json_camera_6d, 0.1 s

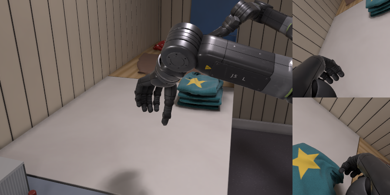R 286 -177 1200, 0 93 38, -94 -13 31, 65, tips 15 7 125, 21 85 126, 4 90 126, -12 91 122, -28 85 109. L 33 39 685, -7 91 42, 34 41 -85, 52, tips 15 -14 124, 21 -80 125, 4 -80 125, -13 -80 122, -28 -83 109. Base. Camera 479, -1 -93 -38
{"right": {"position": [0.286, -0.177, 1.200], "rotation": [-0.337, 0.354, -0.872, -0.942, -0.129, 0.311], "gripper": 0.065, "thumb": [0.015, 0.007, 0.125], "index": [0.021, 0.085, 0.126], "middle": [0.004, 0.090, 0.126], "ring": [-0.012, 0.091, 0.122], "little": [-0.028, 0.085, 0.109]}, "left": {"position": [0.033, 0.039, 0.685], "rotation": [0.939, -0.082, 0.334, 0.337, 0.413, -0.846], "gripper": 0.052, "thumb": [0.015, -0.014, 0.124], "index": [0.021, -0.080, 0.125], "middle": [0.004, -0.080, 0.125], "ring": [-0.013, -0.080, 0.122], "little": [-0.028, -0.083, 0.109]}, "base": [0.000, 0.000, 0.000]}

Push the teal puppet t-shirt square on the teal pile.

{"right": {"position": [0.286, -0.177, 1.210], "rotation": [-0.362, 0.347, -0.865, -0.931, -0.173, 0.320], "gripper": 0.043, "thumb": [0.015, 0.019, 0.125], "index": [0.021, 0.073, 0.125], "middle": [0.004, 0.078, 0.125], "ring": [-0.012, 0.080, 0.122], "little": [-0.028, 0.073, 0.109]}, "left": {"position": [0.033, 0.039, 0.685], "rotation": [0.939, -0.082, 0.334, 0.337, 0.413, -0.846], "gripper": 0.052, "thumb": [0.015, -0.013, 0.124], "index": [0.021, -0.080, 0.125], "middle": [0.004, -0.080, 0.125], "ring": [-0.013, -0.081, 0.122], "little": [-0.028, -0.083, 0.109]}, "base": [0.000, 0.000, 0.000]}
